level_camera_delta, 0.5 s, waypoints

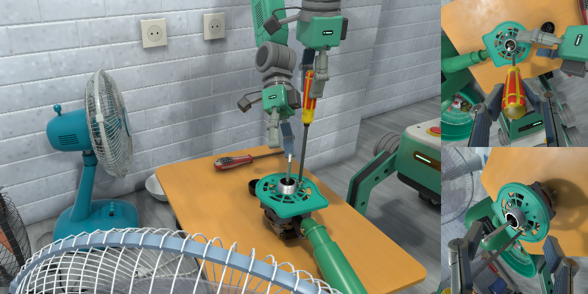R 132 378 710, 3 71 -70, 50 60 63, 81. L 169 228 666, 1 100 1, -21 0 98, 24. Base. Camera 788, 0 46 89, 100 0 0

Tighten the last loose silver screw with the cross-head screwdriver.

R500500500500500500500 L500500502500362501476 B500501500
